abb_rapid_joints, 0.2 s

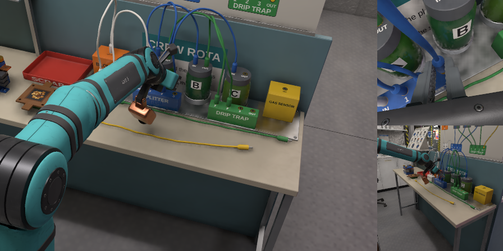R joints -13 9 100 -30 28 -140, 882 127 116, 74 -8 -67, -11 -99 0, 14. Camera -41 -331 860, 69 29 -67, 45 -89 7
MoveAbsJ [-12.5,8.7,99.9,-30.3,28.2,-140.1], vmax, fine, tool0;
g_MoveTo 14.3;

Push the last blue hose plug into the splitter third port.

MoveAbsJ [-12.4,9.4,99.7,-30.8,27.6,-139.7], vmax, fine, tool0;
g_MoveTo 0.3;
